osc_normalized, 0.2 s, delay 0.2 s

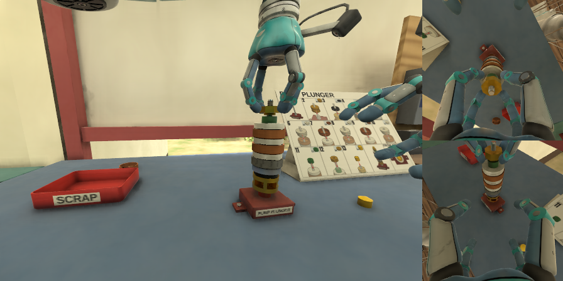R 399 -187 150, 27 72 -64, 51 -67 -54, 96, tips 0 -55 123, 55 0 123, 0 55 123, -55 0 123. L 447 -55 195, 0 0 -100, -93 -37 -1, 41, tips 0 27 123, 28 0 123, 0 -27 123, -27 0 123. Base. Head 8 10. Camera 170 13 178, 98 14 -17, 14 -99 0

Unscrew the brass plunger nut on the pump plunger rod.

[0.000, 0.000, 0.000, 0.000, 0.000, 0.000, -0.52, 0.000, 0.000, 0.000, 0.000, 0.000, 0.000, 0.000, 0.000, 0.000, 0.000, 0.000, 0.000, -0.002, 0.001, -0.001, 0.001, 0.004, -0.617, 0.43, 0.000, -0.026, 0.000, -0.019, 0.000, 0.000, 0.000, 0.021, 0.004, 0.016, 0.000, 0.002, 0.000, 0.000, 0.000, 0.000, 0.000]
